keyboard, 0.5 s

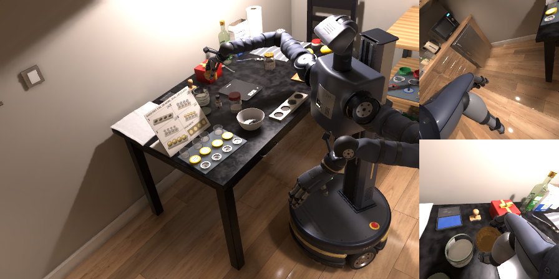R -149 965 1831, -39 92 -9, -25 -2 97, 56, tips 15 10 124, 21 81 125, 4 82 125, -12 76 121, -28 77 109. L 191 934 827, 0 100 0, 99 0 15, 96, tips 15 12 123, 21 -106 124, 4 -106 125, -13 -107 122, -28 -104 102. Base. Camera 1875, -9 61 78, 99 15 0

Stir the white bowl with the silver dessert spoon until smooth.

R> a26 f27 w53 e28 j2 x15
